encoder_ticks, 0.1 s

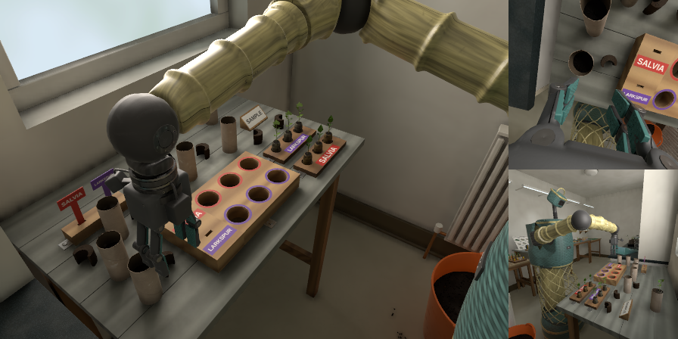R joints 104 7 82 100 103 81 -92, 603 227 984, 0 1 -100, 5 -100 -1, 60. Torso joints 613. Camera 258 434 1451, 49 -61 -62, -78 -62 0
3227,2130,2980,3187,3215,2972,1000,60,613

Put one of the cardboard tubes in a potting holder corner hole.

3220,2105,2978,3137,3215,2976,975,60,613
